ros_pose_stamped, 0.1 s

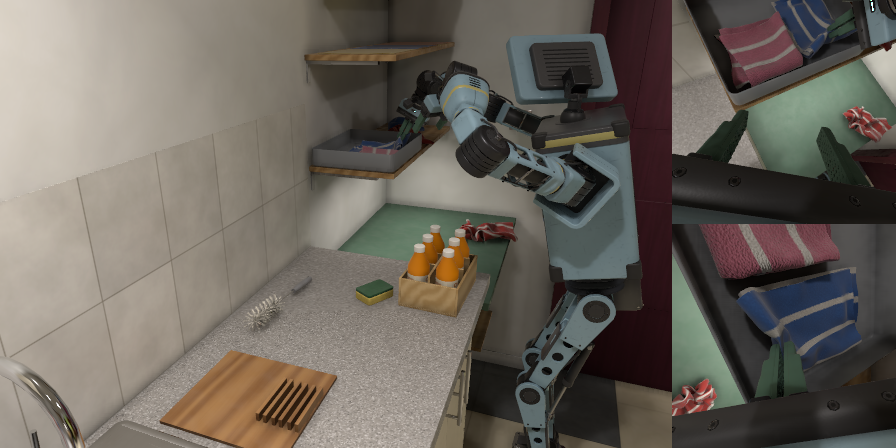R 598 -57 1266, 46 0 -89, 89 2 46, 3. L 443 163 1348, 51 -39 -76, -60 -80 0, 79. Base. Camera 16 1745 1659, 40 -84 -36, -91 -42 -2
right_pose: {position: {x: 0.5984, y: -0.0574, z: 1.2660}, orientation: {x: 0.681, y: 0.693, z: 0.167, w: 0.167}}
right_gripper: {position: 0.0029}
left_pose: {position: {x: 0.4427, y: 0.1635, z: 1.3480}, orientation: {x: 0.890, y: -0.298, z: 0.326, w: 0.111}}
left_gripper: {position: 0.0786}
base: {forward: 0.0000, left: 0.0000, turn_left: 0.000}

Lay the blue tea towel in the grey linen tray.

right_pose: {position: {x: 0.5945, y: -0.0575, z: 1.2506}, orientation: {x: 0.688, y: 0.699, z: 0.140, w: 0.136}}
right_gripper: {position: 0.0000}
left_pose: {position: {x: 0.4428, y: 0.1635, z: 1.3480}, orientation: {x: 0.890, y: -0.298, z: 0.326, w: 0.111}}
base: {forward: -0.0001, left: -0.0001, turn_left: 0.000}
